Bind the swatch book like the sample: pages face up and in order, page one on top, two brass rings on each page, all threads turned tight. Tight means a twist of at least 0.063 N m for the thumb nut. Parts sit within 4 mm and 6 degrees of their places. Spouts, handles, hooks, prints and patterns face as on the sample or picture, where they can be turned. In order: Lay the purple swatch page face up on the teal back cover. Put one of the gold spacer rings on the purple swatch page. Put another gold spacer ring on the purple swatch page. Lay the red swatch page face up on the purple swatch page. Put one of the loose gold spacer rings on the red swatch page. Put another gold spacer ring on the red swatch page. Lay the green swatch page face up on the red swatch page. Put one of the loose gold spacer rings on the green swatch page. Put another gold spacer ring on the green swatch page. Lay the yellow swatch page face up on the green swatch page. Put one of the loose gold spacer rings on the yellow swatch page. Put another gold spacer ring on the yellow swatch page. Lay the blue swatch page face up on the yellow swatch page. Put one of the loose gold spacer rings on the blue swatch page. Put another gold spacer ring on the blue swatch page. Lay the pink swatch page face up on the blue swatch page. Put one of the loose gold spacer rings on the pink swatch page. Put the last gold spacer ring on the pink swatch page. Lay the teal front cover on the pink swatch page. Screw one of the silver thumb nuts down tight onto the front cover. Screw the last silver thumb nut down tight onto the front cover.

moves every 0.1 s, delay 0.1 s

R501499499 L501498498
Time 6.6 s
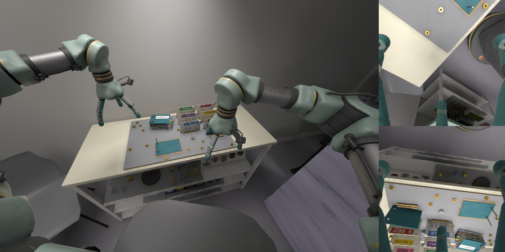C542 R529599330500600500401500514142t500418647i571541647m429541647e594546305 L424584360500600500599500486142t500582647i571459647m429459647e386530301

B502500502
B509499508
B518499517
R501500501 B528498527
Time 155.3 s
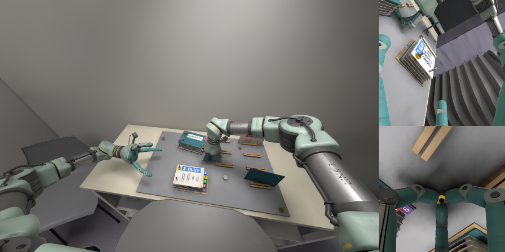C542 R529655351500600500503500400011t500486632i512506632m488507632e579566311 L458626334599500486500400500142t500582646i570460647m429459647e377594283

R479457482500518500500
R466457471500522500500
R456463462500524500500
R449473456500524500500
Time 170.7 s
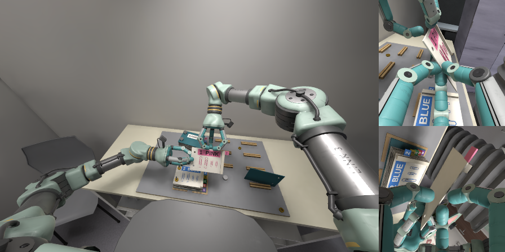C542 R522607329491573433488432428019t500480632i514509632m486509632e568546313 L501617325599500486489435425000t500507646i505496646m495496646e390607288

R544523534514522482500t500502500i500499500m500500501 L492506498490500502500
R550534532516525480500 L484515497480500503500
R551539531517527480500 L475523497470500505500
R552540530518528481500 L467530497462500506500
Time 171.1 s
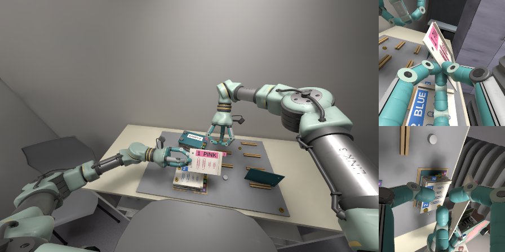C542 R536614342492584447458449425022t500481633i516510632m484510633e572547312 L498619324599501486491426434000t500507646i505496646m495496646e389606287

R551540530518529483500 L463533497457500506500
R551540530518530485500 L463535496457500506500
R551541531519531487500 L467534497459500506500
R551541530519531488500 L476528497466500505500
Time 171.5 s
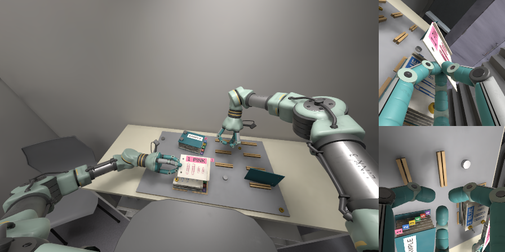C542 R550626351495593463432470433021t500482633i516509632m484510633e581551310 L488629324599501485496406467000t500507646i505496646m495496646e385605283

R551541530519532489500 L485521498475500504500
R550540530519531491500 L493512498485500503500
R548538528518530493500
R539531523516525495500
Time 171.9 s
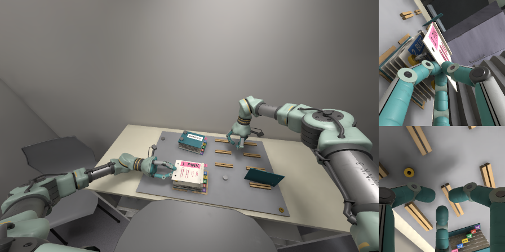C542 R567641363498599487409493460021t500482633i516509632m484510633e589559307 L482637323599500485500400499000t500507646i505496646m495496646e384605282

R530523517512519497500
R518513509 L500499499
R509505504504506500500
hold
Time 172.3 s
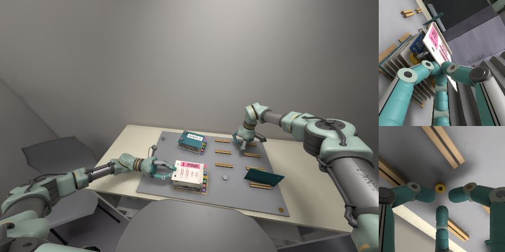C542 R576649369500600499402500479021t500482633i516509632m484510633e593565305 L482637323599501485501400501000t500507646i505496646m495496646e384605282

hold
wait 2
L502499499
L504500498499500500500
L504502498498501500500
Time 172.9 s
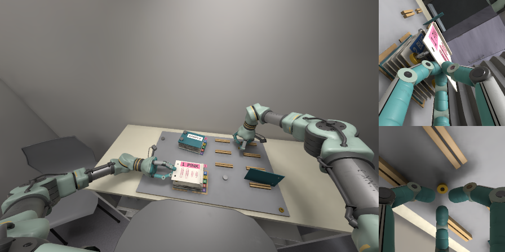C542 R577649370499600500402499480021t500482633i516509632m484510633e594565305 L482637323599501485501400501000t500507646i505496646m495496646e384605282

L504503498498501501500
L502504498499501502500
L501505499500500503500
L501506499
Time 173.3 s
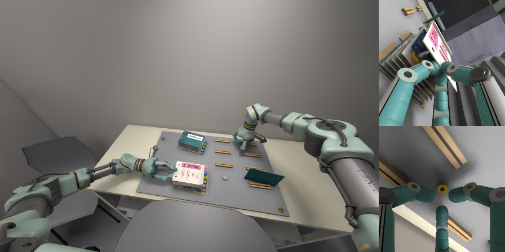C542 R577649370499600500402499480021t500482633i516509632m484510633e594565305 L483639323599502484502400502000t500507646i505496646m495496646e385606283

L500506499501500503500
L501506498
L501505498500500502500
hold
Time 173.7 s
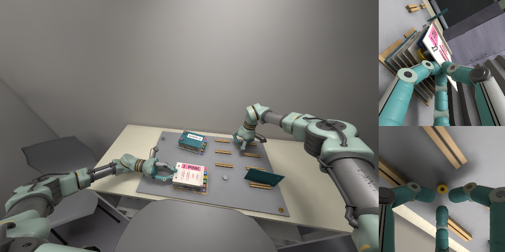C542 R577649370499600500402499480021t500482633i516509632m484510633e594565305 L483641323599504484505400502000t500507646i505496646m495496646e385606283

L500502499500500501500
L500500499
hold
hold
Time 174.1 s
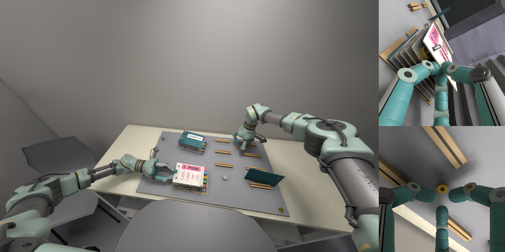C542 R577649370499600500402499480021t500482633i516509632m484510633e594565305 L483642323599505484506400502000t500507646i505496646m495496646e385606283

R500506498500500499500 L501498499t500479486i475515478m526516478
R500513498 L501497499t500494497i492505495m508505495
R500519498500499499500 Lt500501500i501500500m499500500
R501518498t500504500i497498501m504497500 L499498499t500502500i502499500m498499500
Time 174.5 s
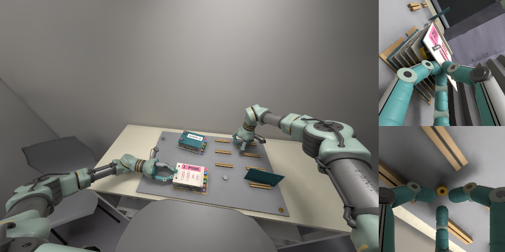C542 R577651370500600500402500480021t500482633i516509632m484510633e593566305 L483642323599505484506400502000t500509646i506496646m495495646e385606283

R501513498t500505500i496498500 L497498500t500502499i502499499m498499499
R501507498i496498500m504497500 L493498500t500503499i504498499m496498499
Rt500504500i495497500m505497500 L490498501t500504500i505498500m496498500
Rt500504500m501500500 L485497502t500504501m496499501
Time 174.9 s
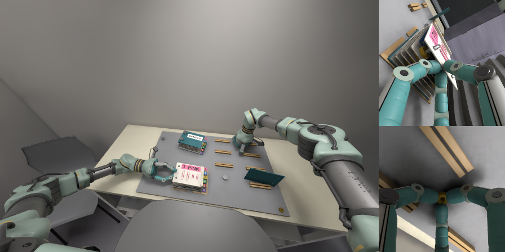C542 R577656370500600500402500479012t500486633i513507632m488507633e592570305 L481642323599505484506400502006t500512646i509494646m492494645e385606283

Rt500500499i499500499m501500499 L477494506t500502501m497499501
Rt500502498i496498497m504498497 L467489512501499499500t500504500i505497500m494498500e491487501
Rt500502497i495497496m506497496 L458481520501499497500t500505500i506497500m493497500e490483503
R500499498 L454474525502499496500t500505500
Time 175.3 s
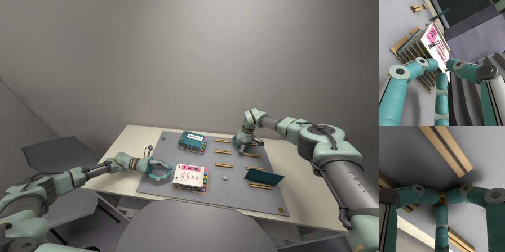C542 R577656370500600500402500479011t500487632i512507633m488507633e592570306 L474640326599505485505400502016t500517647i514492646m487492646e383604283

R497493496m505497497 L460474524502499496500
R491487493500498500500 L470478519501499496500
R476479487500495500500t500504498m505497497 L482486511
R460475480500491500500
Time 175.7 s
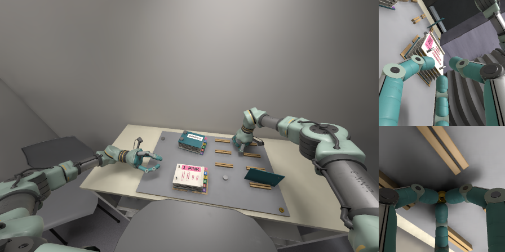C542 R575654369501600500402500478011t500486632i512507632m488506632e593569305 L462633333599501486501400500025t500520647i518490646m482490646e380598283

R445475474500488500500
R437478470500486500500
R434482469500485501500 L501498499
R433484469500484501500
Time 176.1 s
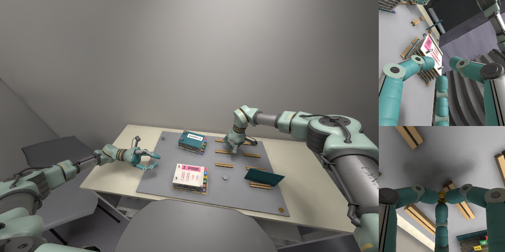C542 R559647362501600500406501466011t500486632i512507633m488506633e594562305 L460632334599500486500400500025t500521647i518490646m482490646e380598284

R433486468500484501500
R432486468500484500500e471486512
R432487467500485500500
R432487468500485500500
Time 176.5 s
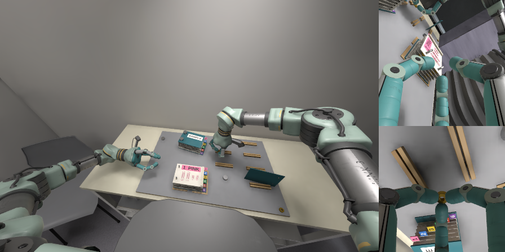C542 R540643353500600500412500452011t500486632i512507633m488506633e588558308 L460632334599500486500400500025t500521647i518490646m482490646e380598284

R433487468500485500500
R433487468499485500500
R433486469499485501500
R432486468499485501500
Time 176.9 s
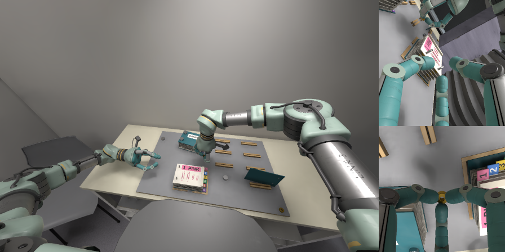C542 R519639344501600501421501439011t500486632i512507633m488506633e576554312 L460632334599500486500400500025t500521647i518490646m482490646e380598284

R433487469500485501500
R437487470500485500500
R448489475500488500500
R461491481500491500500
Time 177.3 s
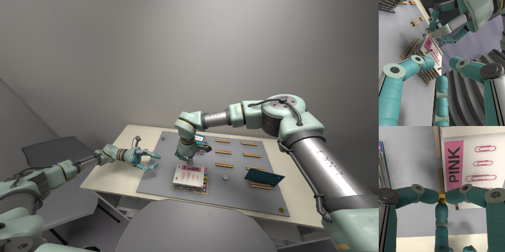C542 R496635333500600500433500425011t500486632i512507633m488506633e561552314 L460632334599500486500400500025t500521647i518490646m482490646e380598284

R478495488
R490497494500497501500
hold
Ri495496496
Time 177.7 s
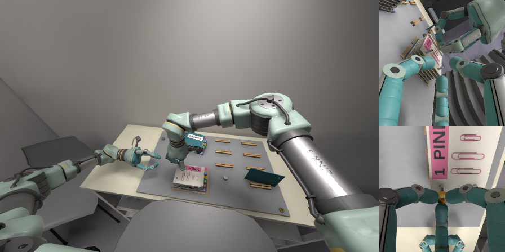C542 R488634330500600500438500421011t500486632i512507633m488506633e553551314 L461632334599500486500400500025t500521647i518490646m482490646e380598284

hold
hold
R500500499
R500502499
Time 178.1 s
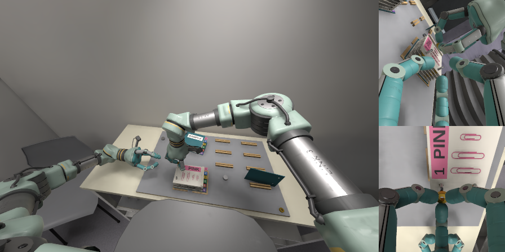C542 R488634330500600500438500421011t500486633i512507632m488506633e553551314 L461632334599500486500400500025t500521647i518490646m482490646e380598284

R500504499
R500506498
R500507498
R501507498
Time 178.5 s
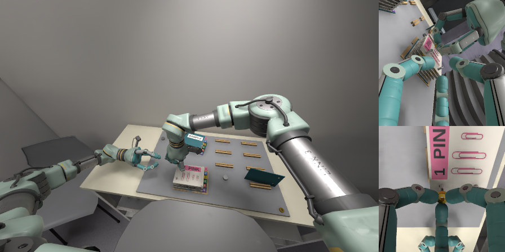C542 R488635330500600500438500421011t500486633i512507632m488506633e553552314 L460632334599500486500400500025t500521647i518490646m482490646e380598284

R501507499
R501506499
R501506499
R501506499
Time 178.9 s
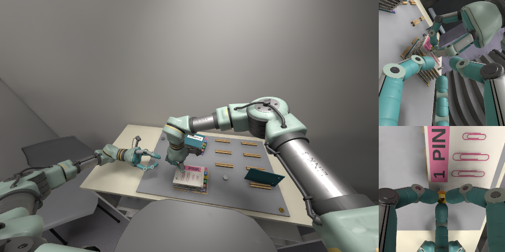C542 R488638330500600500438500421011t500486633i512507632m488506632e552554314 L460632334599500486500400500025t500521647i518490646m482490646e380598284

R501507498
R501507498
R501507498501500500500
R501507499
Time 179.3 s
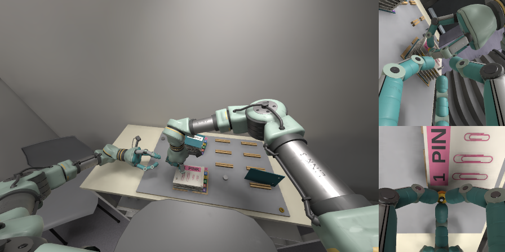C542 R488640330500600500438500421011t500486633i512507632m488506632e552556314 L460632334599500486500400500025t500521647i518490646m482490646e380598284

hold
R501502499
hold
Rt500503498i497497497m503498498
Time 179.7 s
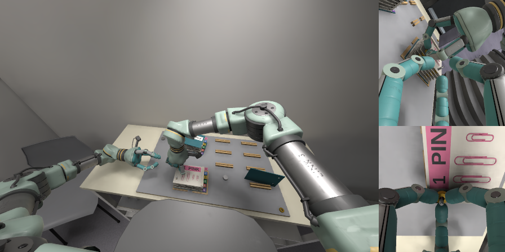C542 R488642330500600500438500421011t500486633i512507632m488506633e552557314 L460632334599500486500400500025t500521647i518490646m482490646e380598284

hold
hold
Rt500501499i498499499m502499499
R501497498t500501500i499500500m501500500
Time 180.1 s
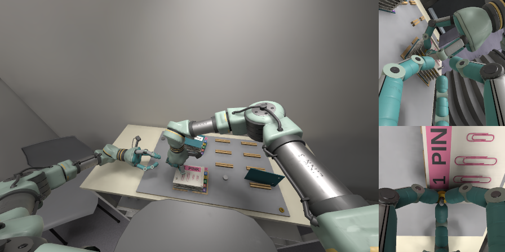C542 R488642330500600501438500421011t500486633i513506632m488506633e552557314 L460632334599500486500400500025t500521647i518490646m482490646e380598284

R501493498t500498500i501501500m499501500
R503487498t500497500i502502500m497502500
R514479494t500495500i504503500m496502500
R528473488m496502500
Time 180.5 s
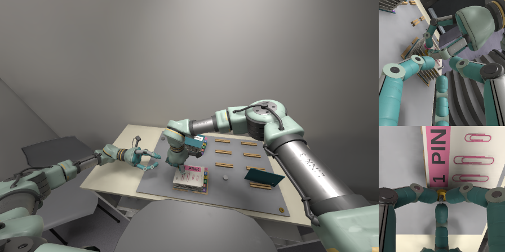C542 R488640330500600501438500421015t500484633i513507632m487507633e552556314 L460632334599500486500400500025t500521647i518490646m482490646e380598284

R545477481
R559486477m499501500
R567497473
R570504472
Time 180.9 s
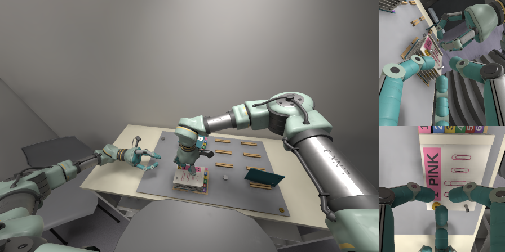C542 R501634325500600501438501421021t500481633i516509632m484509633e564550314 L461632334599500486500400500025t500521647i518490646m482490646e380598284

R571508471
R571509471
R571510471e563499475
R570510471
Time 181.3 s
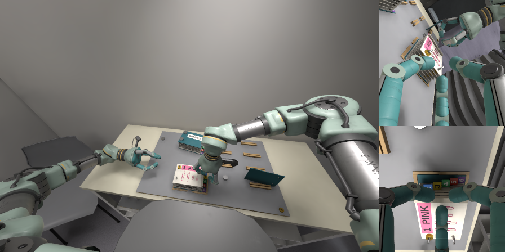C542 R523637316500600501438501421021t500481633i516509632m484509633e585550309 L460632334599500486500400500025t500521647i518490646m482490646e380598284

R570510471
R570510472
R570510471
R570511471499500499500e557500454
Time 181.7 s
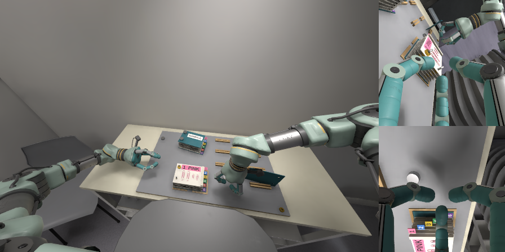C542 R545640308500600501438500421021t500481633i516509632m484509633e605549299 L460631334599500486500400500025t500521647i518490646m482490646e380598284

R570511471e557505447
R570511472e557511439
R570511472e558517429
R570511471e553520424
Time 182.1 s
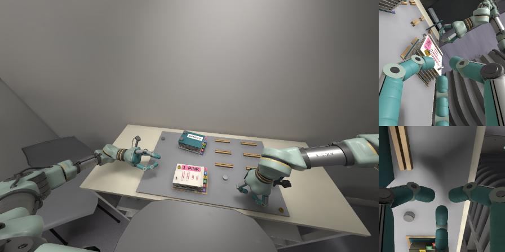C542 R567644300500600500438500421021t500481633i516509632m484509633e623551283 L460632334599500486500400500025t500521647i518490646m482490646e380598284

R570510471e545517420
R566510473500501500500e536516422
R555508478e526511435
R541506483e516508452
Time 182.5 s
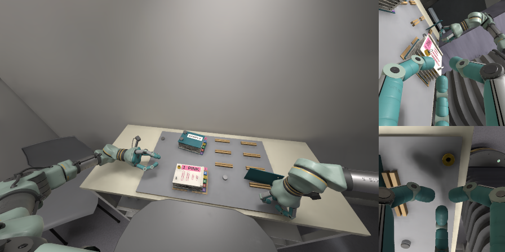C542 R585647293500600500438500421021t500481633i516509632m484509633e639557259 L460632334599500486500400500025t500521647i518490646m482490646e380598284

R524503489
hold
hold
R501499499
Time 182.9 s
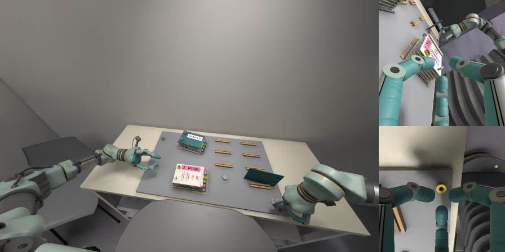C542 R596649289500600500438500422021t500481633i516509632m484509633e643559246 L460632334599500486500400500025t500521647i518490646m482490646e380598285

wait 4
R499499500
hold
hold
hold
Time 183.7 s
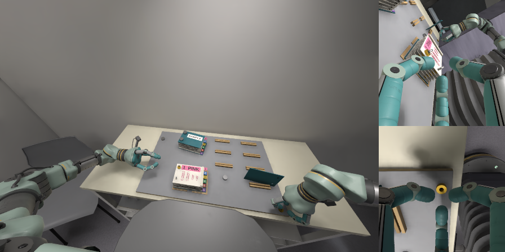C542 R596649289500600500438500422021t500481633i516509632m484509633e643559246 L460632334599500486500400500025t500521647i518490646m482490646e380598284

R499506500
R500513500500499500500
R500518500
R500518499t500505500i497498500m504498500
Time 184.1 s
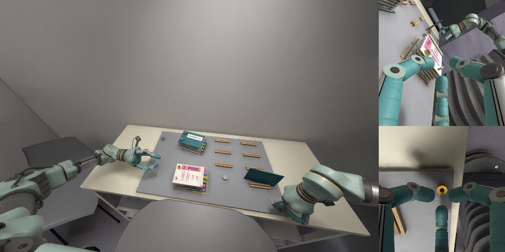C542 R596651289500600500438500422021t500481633i516509632m484509633e643560247 L460632334599500486500400500025t500521647i518490646m482490646e380598284

R500513499t500506500i496498500
R500508499m505498500
R500503499t500505500i496498500m505497500
Rt500499500i496498500m501500500
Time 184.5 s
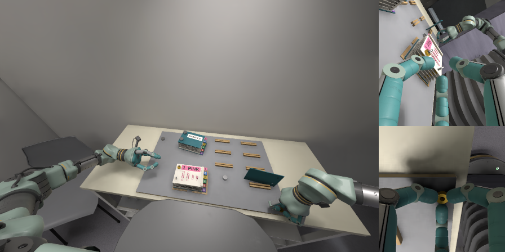C542 R596656289500600500439500421013t500486633i513508632m488507633e642562249 L460632334599500486500400500025t500521647i518490646m482490646e380598284

Rt500501499i498499499m502498498
Rt500502497i495498496m504497496
Ri496498497
R500499499
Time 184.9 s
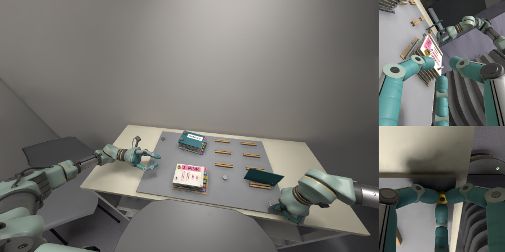C542 R596656289500600500439500421012t500486633i513507633m488507633e642562249 L460632334599500486500400500025t500521647i518490646m482490646e380598285

R497493500
R491487501t500503499m504498498
R476480505
R459476509t500502499i497498498m503499498
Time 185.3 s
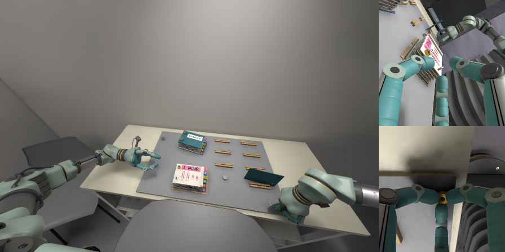C542 R595655289500600500438500421011t500486632i513507632m488506632e642562249 L460632334599500486500400500025t500521647i518490646m482490646e380598284

R445476513e480495553
R437479515
R433483516
R431485516
